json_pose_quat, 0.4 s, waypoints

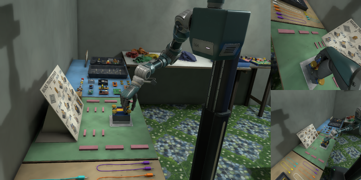R 342 -214 86, 0 1 -100, 96 27 0, 21, tips 15 21 125, 15 73 126, 7 43 74, -10 40 66, -22 39 59. Base. Camera 897 803 644, -47 -81 -35, -88 48 7
{"arm": {"position": [0.342, -0.214, 0.086], "rotation": [0.001, -0.602, -0.798, -0.002], "gripper": 0.021, "thumb": [0.015, 0.021, 0.125], "index": [0.015, 0.073, 0.126], "middle": [0.007, 0.043, 0.074], "ring": [-0.010, 0.040, 0.066], "little": [-0.022, 0.039, 0.059]}, "base": [0.000, 0.000, 0.000]}

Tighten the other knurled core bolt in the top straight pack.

{"arm": {"position": [0.342, -0.214, 0.094], "rotation": [-0.002, -0.603, -0.798, -0.001], "thumb": [0.015, 0.021, 0.124], "middle": [0.006, 0.044, 0.073], "ring": [-0.010, 0.040, 0.065]}}
